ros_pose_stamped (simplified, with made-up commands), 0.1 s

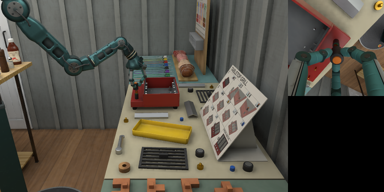R 578 -144 143, 1 0 -100, -87 50 0, 21, tips 0 -17 152, 17 10 152, -17 10 152. Base. Camera -117 -1259 627, 51 77 -39, 82 -57 -3
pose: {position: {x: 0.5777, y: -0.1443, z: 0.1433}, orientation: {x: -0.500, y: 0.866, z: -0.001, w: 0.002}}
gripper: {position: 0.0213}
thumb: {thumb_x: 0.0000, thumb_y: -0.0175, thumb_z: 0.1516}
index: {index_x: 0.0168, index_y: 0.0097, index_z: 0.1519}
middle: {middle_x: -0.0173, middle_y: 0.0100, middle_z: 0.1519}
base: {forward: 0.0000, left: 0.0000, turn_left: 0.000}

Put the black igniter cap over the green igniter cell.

pose: {position: {x: 0.5801, y: -0.1463, z: 0.1302}, orientation: {x: -0.504, y: 0.864, z: 0.002, w: 0.000}}
gripper: {position: 0.0066}
thumb: {thumb_x: 0.0000, thumb_y: -0.0015, thumb_z: 0.1436}
index: {index_x: -0.0061, index_y: -0.0003, index_z: 0.1389}
middle: {middle_x: 0.0067, middle_y: -0.0020, middle_z: 0.1379}
